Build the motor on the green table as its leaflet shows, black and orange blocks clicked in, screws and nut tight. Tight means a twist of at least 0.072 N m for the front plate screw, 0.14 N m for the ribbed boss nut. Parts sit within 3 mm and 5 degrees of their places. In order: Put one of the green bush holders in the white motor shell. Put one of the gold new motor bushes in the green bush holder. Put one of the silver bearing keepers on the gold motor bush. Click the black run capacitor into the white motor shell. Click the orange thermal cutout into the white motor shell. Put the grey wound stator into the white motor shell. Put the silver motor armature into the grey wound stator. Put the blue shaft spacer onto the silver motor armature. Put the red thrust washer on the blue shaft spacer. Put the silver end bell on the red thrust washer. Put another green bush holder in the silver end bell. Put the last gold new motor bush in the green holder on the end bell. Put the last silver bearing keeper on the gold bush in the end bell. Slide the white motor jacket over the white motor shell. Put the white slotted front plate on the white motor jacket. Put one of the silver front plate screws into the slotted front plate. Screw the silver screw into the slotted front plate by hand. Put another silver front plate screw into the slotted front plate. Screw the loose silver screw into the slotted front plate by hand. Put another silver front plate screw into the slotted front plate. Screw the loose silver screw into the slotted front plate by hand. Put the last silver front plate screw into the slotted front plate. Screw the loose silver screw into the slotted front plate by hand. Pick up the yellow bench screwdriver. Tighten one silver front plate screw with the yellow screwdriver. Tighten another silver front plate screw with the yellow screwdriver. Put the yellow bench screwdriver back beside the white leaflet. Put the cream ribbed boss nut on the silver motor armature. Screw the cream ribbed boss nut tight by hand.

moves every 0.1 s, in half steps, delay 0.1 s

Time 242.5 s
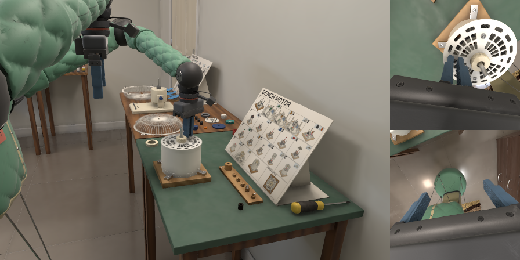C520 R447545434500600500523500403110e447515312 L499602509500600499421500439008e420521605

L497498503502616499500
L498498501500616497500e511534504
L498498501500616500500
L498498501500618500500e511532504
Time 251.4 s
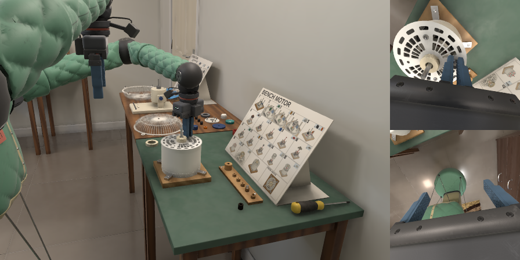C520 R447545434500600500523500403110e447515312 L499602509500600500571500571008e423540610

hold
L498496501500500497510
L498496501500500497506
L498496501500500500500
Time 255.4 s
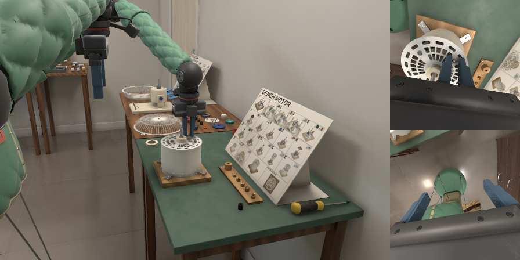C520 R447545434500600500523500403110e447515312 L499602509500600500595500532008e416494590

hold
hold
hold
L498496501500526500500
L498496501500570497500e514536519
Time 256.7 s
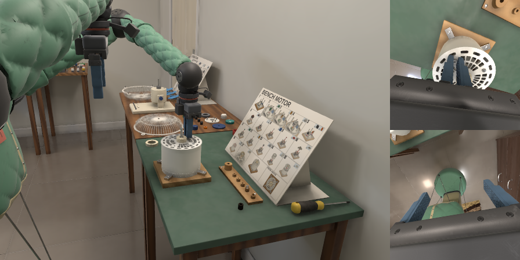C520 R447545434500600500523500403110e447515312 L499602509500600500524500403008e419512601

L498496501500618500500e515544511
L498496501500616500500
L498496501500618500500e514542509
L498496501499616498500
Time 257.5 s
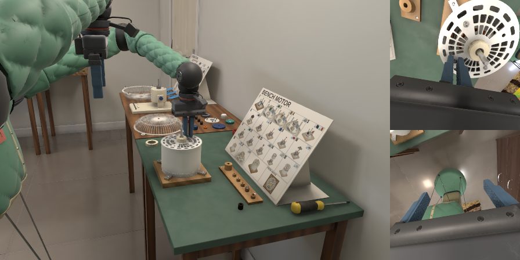C520 R447545434500600500523500403110e447515312 L499602509500600500401500487008e421526607

L498496501499616498500e510532505
L498496501499616498500
L498496501499616498500e510530502
L498496501500614500500
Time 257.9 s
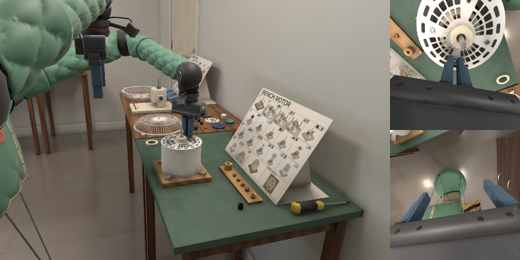C520 R447545434500600500523500403110e447515312 L499602509500600500423500564008e422532608

L498496501502616499500e510526499
L498496501500616497500e508526501
L498496501499618498500e508526501
L498496501500616500500
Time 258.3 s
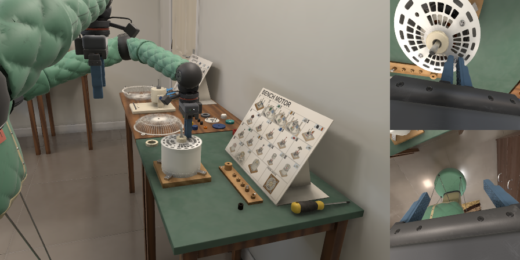C520 R447545434500600500523500403110e447515312 L499602509500600500495500600008e422536609

L498496501500618500500e508528501
L498496501499616498500e507522499
L498496501499590498500
L498496501500548500500
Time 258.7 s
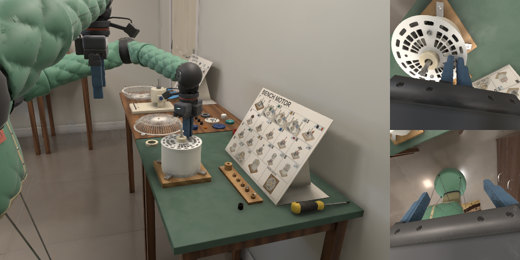C520 R447545434500600500523500403110e447515312 L499602509500600500567500575008e423540610

hold
hold
hold
L498496501499498498510
L498496501499498498506
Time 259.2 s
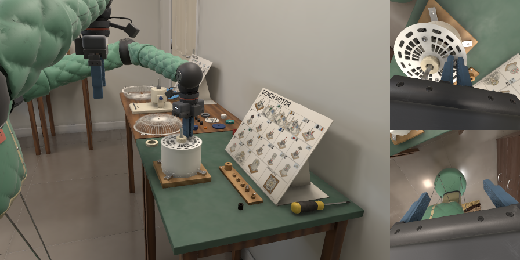C520 R447545434500600500523500403110e447515312 L499602509500600500572500570008e423540610

hold
hold
hold
hold
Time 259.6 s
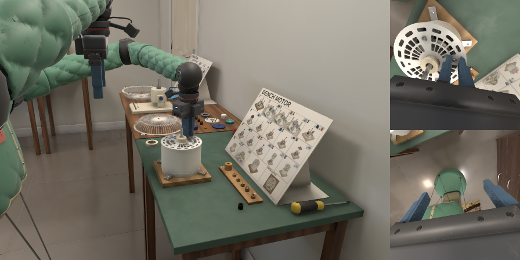C520 R447545434500600500523500403110e447515312 L499602509500600500571500570014e423540610

L497496503500476500500
L497496503500432500500e505492493
L498498501500396500500
L497498500500384500500e505484490
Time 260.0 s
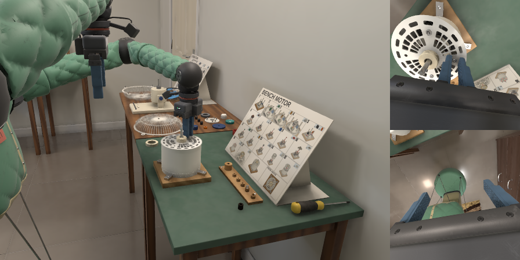C520 R447545434500600500523500403110e447515312 L499602509500600500537500593014e423538610

L496500501500382500500
L498496501500384500500e504480489
L498498501500384500500
L498496501500384500500e504482489
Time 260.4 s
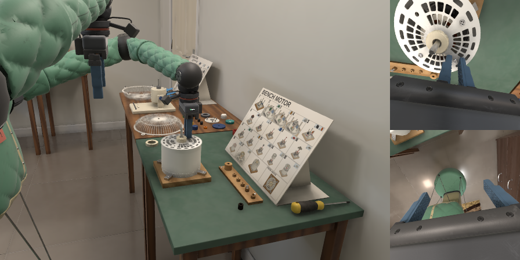C520 R447545434500600500523500403110e447515312 L499602509500600500456500590014e422534609

L496496501500384500500
L496496501500384500500e504482489
L498496501500382500500e504480489
L498496501500384500500e504480489
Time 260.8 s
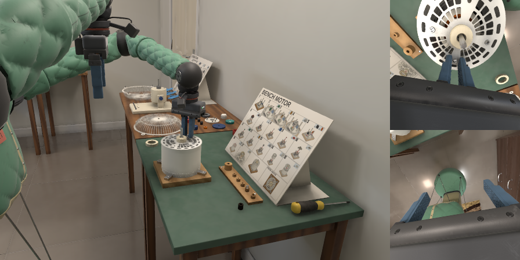C520 R447545434500600500523500403110e447515312 L499602509500600500404500528014e421529607

L498498501500384500500e504480489
L497498503500384500500
L498498501500382500500e504478486
L498498501500382500500
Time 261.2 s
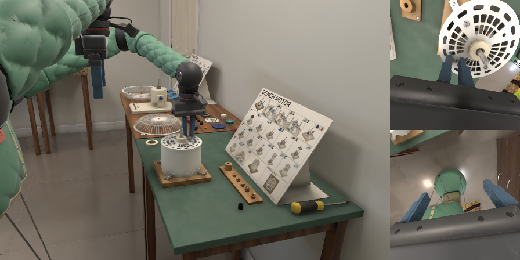C520 R447545434500600500523500403110e447515312 L499602509500600500415500448014e421523606

L498496501500382500500e501474486
L497498500499384498500e501474483
L496496501499384498500
L496496501500384500500e503474482
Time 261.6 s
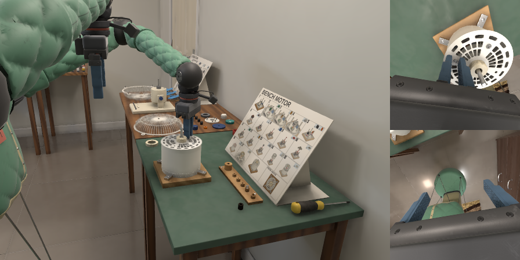C520 R447545434500600500523500403110e447515312 L499602509500600500482500402014e420517603

L497498503500384500500e504470478
L498498501500382500500e505468475
L498498501500382500500e503470476
L498498501499384498500e505470475
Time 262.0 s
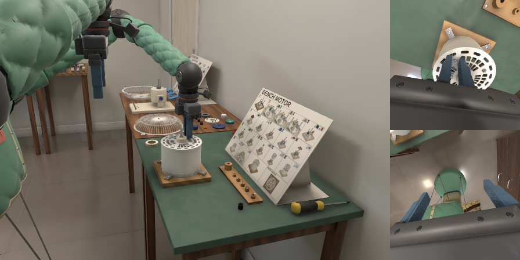C520 R447545434500600500523500403110e447515312 L499602509500600500561500421014e419509599

L498498501499384498500e503468473
L498498501500386500500
L497498500500384500500e502466469
L497498500500384500500e503460463
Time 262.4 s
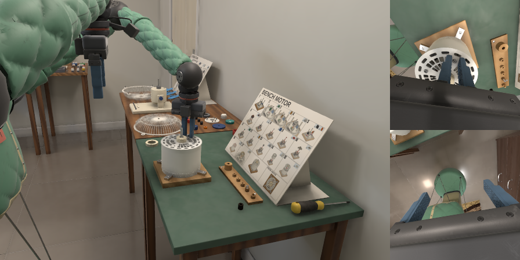C520 R447545434500600500523500403110e447515312 L499602509500600500600500491014e417500594

L497498503499408498500
L497498503499454498500
L498498504500486500500
hold
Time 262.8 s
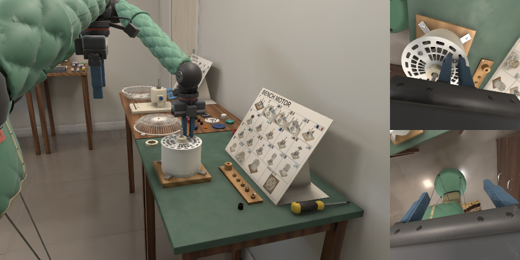C520 R447545434500600500523500403110e447515312 L499602509500600500594500533014e416495591

L498498501500500500486
hold
hold
hold
